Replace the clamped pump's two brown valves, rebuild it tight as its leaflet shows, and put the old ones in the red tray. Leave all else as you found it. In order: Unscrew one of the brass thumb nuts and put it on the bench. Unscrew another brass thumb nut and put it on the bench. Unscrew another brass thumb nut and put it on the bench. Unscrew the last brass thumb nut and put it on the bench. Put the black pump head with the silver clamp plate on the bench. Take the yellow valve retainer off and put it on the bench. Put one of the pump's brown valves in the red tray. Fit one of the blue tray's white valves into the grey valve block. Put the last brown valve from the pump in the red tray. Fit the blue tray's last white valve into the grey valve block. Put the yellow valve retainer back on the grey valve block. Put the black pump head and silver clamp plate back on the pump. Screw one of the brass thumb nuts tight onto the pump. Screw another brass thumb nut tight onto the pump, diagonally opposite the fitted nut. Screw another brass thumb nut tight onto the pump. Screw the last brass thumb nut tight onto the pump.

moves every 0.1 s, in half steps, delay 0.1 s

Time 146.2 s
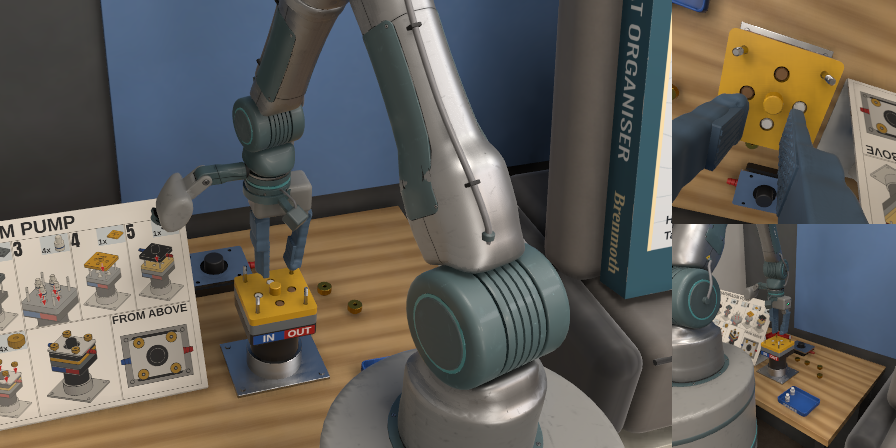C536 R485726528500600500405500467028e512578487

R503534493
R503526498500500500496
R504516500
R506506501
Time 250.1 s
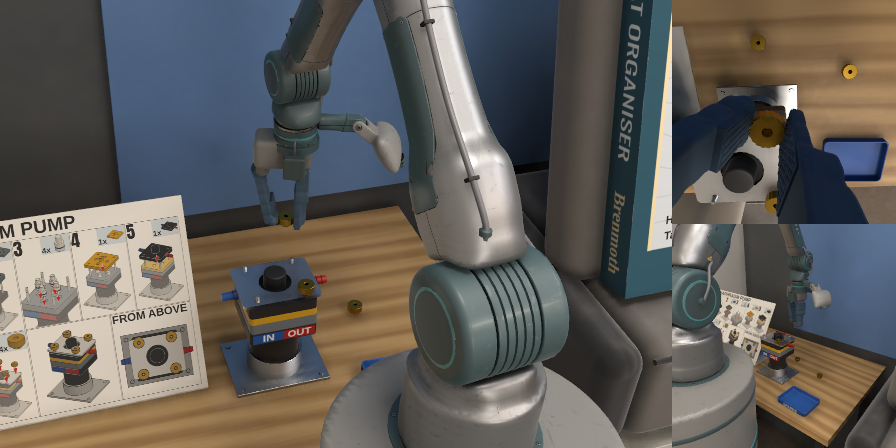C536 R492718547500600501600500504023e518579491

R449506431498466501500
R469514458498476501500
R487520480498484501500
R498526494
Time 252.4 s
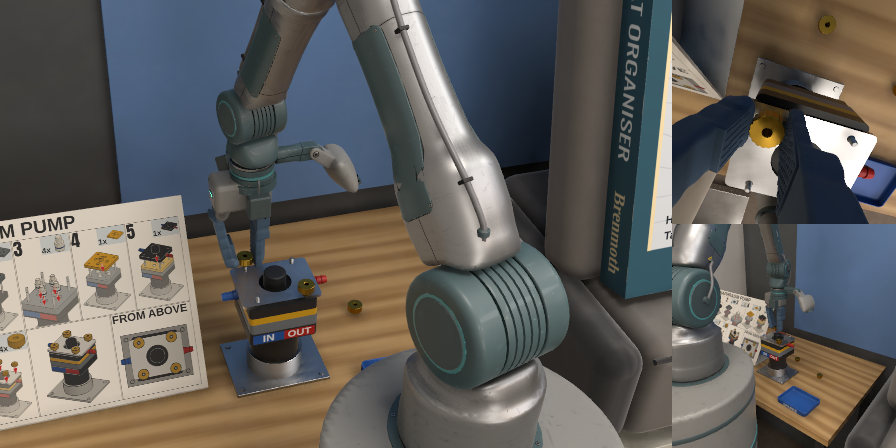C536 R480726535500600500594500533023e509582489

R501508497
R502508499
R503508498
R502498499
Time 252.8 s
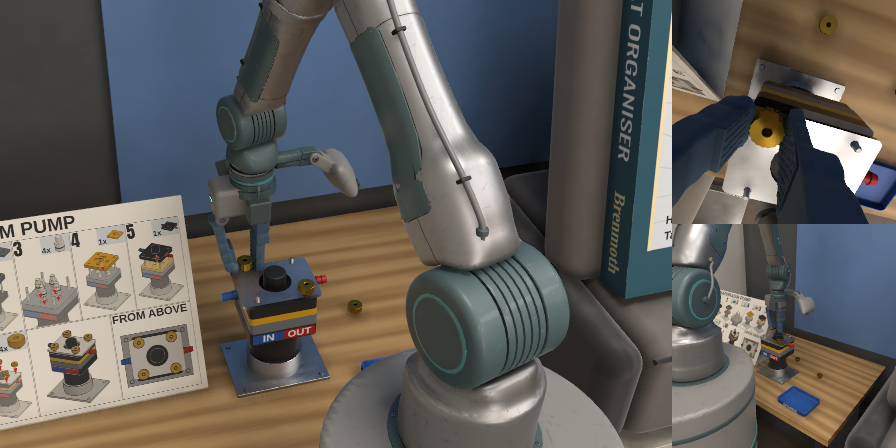C536 R479728535500600500594500533023e508583491

hold
hold
R503496498
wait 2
R504498495500524500500
R505498492500550500500
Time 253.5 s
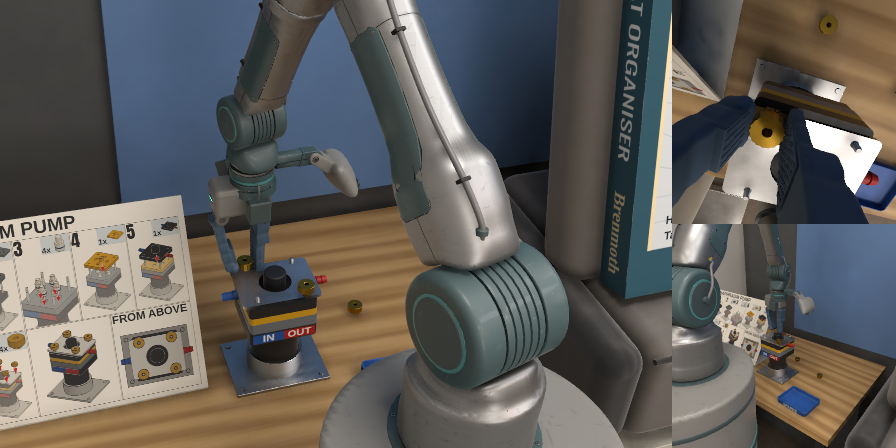C536 R479728535500600500594500533023e509583491

R504498491500570500500
R502498489498578501500
R502498489498582501500
R500500488498582501500
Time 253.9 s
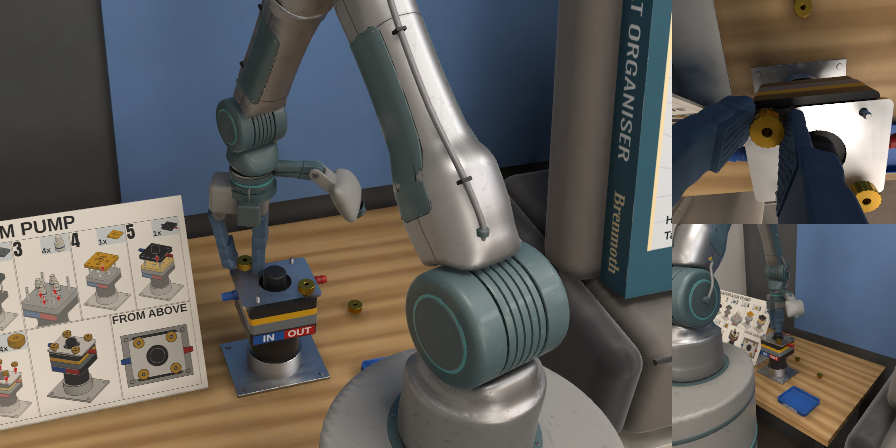C536 R480728534500600501599500487023e508582490

R499500491498574501500
R499500491498560501510
R500498493498534501500
R504498495498512501500
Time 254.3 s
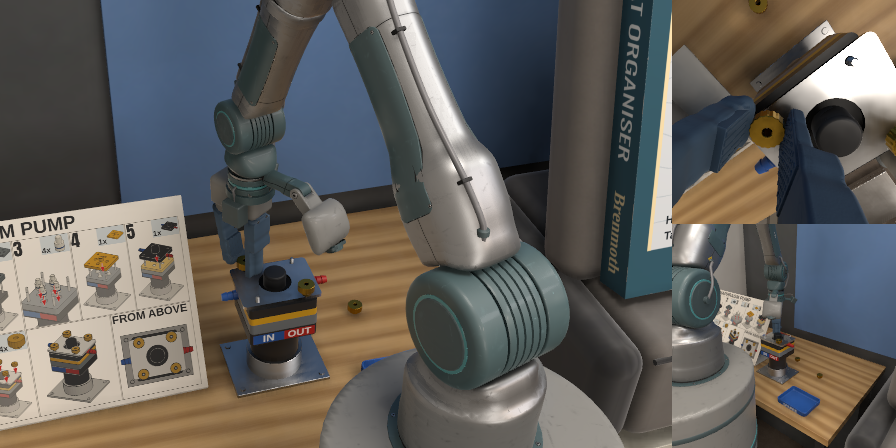C536 R479728532500600500578500437023e508582489

R507498500
R507498507
R494498499
R481498486
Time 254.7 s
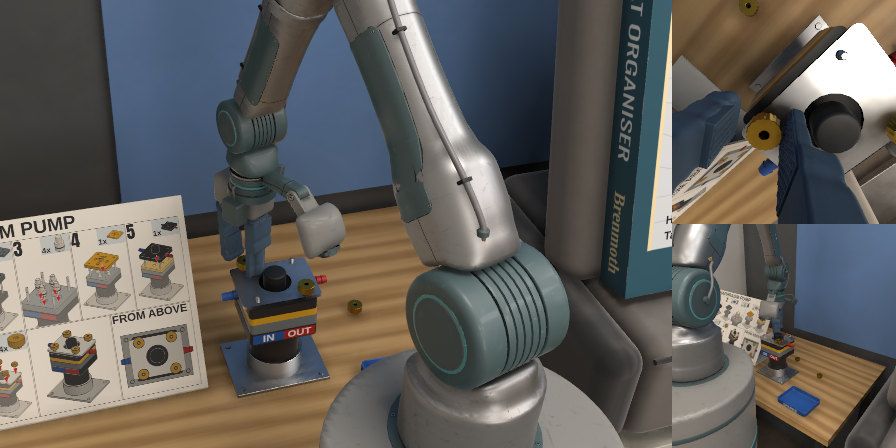C536 R480728533500600500574500433033e508582490

R473496480
R469496482
R468496494
R469496511
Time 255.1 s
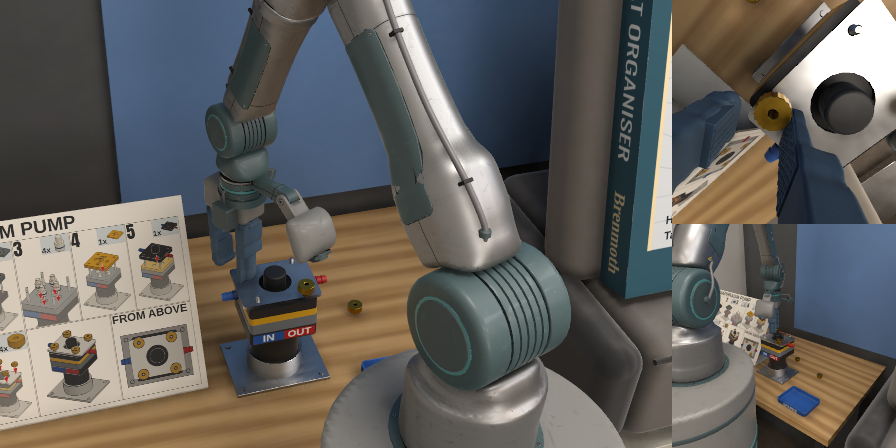C536 R476728529501600499574499433033e506582488

R476496525
R486496533
R500496538
R510496538
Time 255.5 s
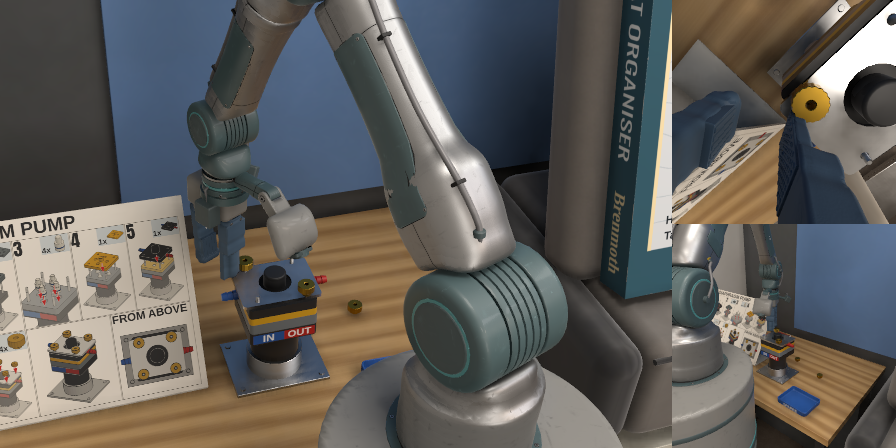C536 R470728532500600499574499433033e503585489

R519496530
R526496522
R535498513
R541498505
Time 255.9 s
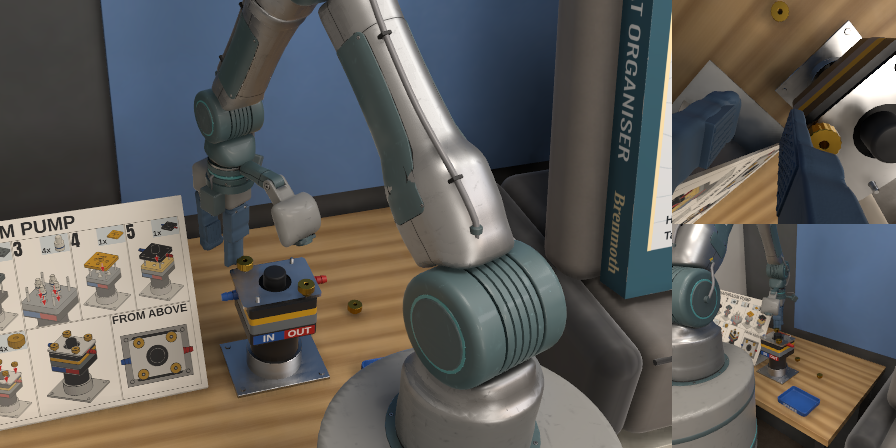C536 R472728539499600500574500433033e505586492

R538498497
R531498489
R530498476
R522498467
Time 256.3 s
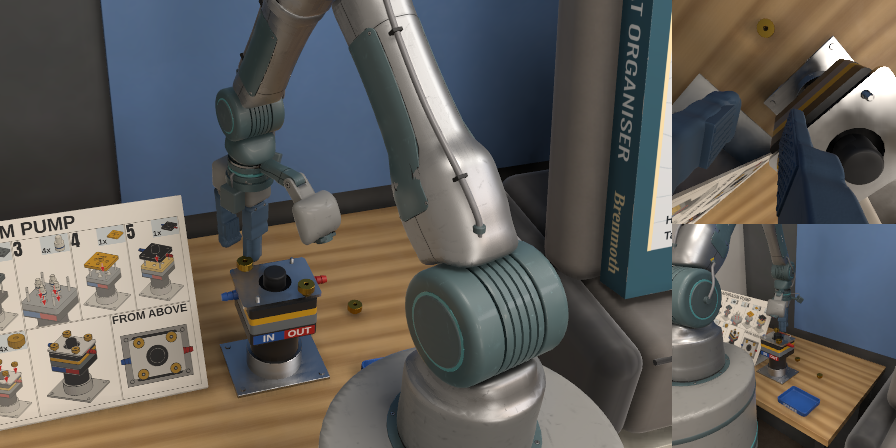C536 R479728541499600500574501433033e509585493

R505498463
R486498464
R473498470
R470498472500500500500
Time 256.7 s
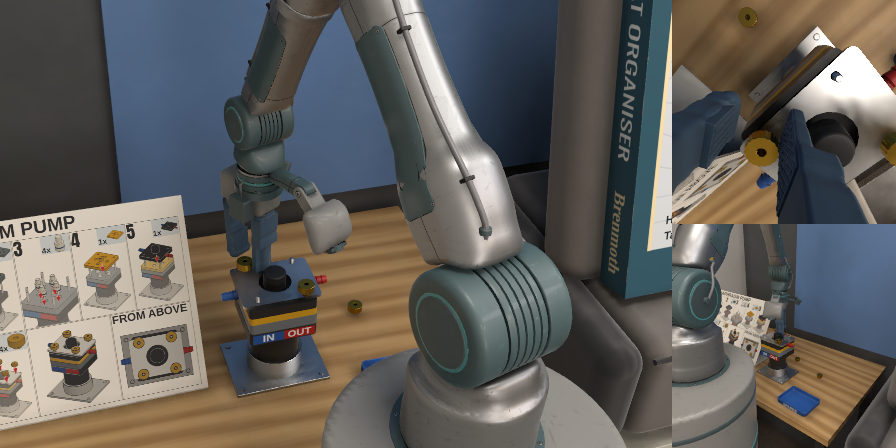C536 R481728534500600500574500433033e509583491

R470498476
R472498482
R469498496
R469496511
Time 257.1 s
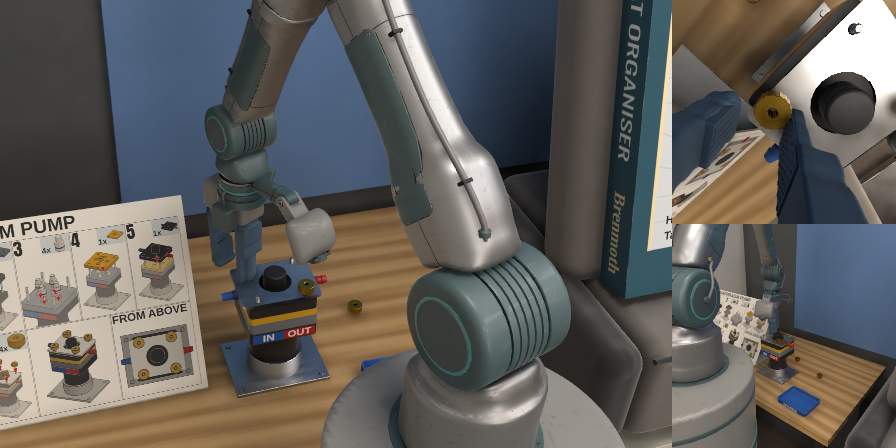C536 R476729529501600500574499433033e506583488

R473496524
R486496533
R500498538
R512498537
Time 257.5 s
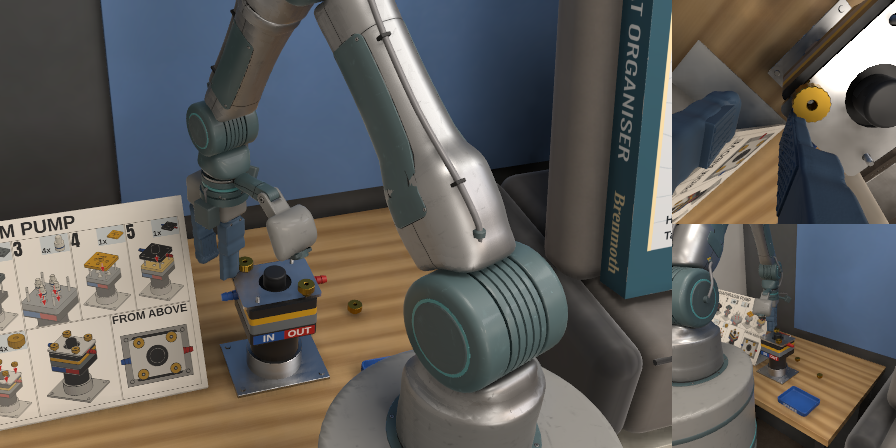C536 R470729532500600499574499433033e503585489

R518496529
R525496520
R535496513
R542496506
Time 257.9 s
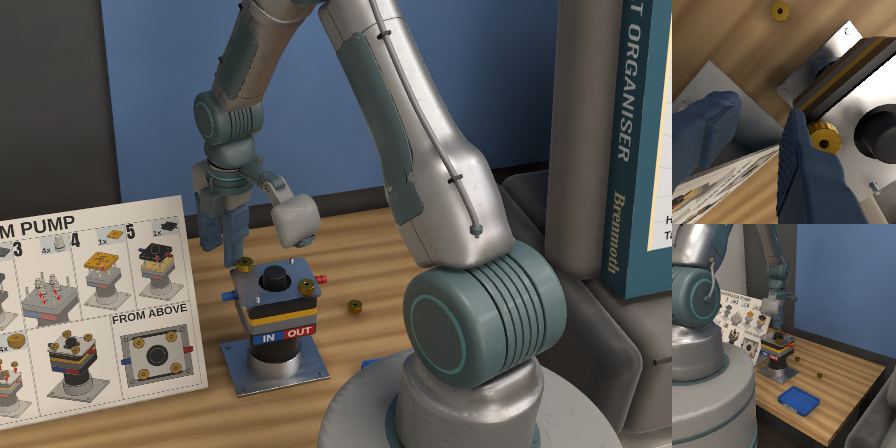C536 R472729539499600500574500433033e505586492

R540496496
R531498489
R528498477
R522498467
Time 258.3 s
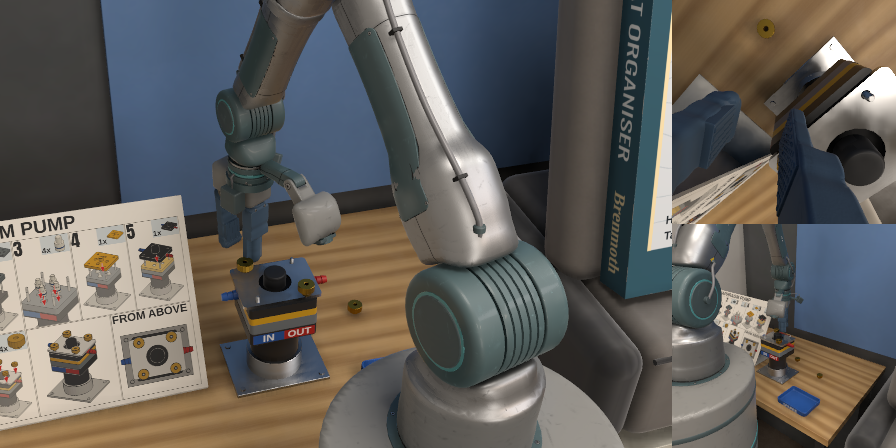C536 R479729541499600501574501433033e509585493

R505498463
R488498463
R475498468
R474498474500500500497
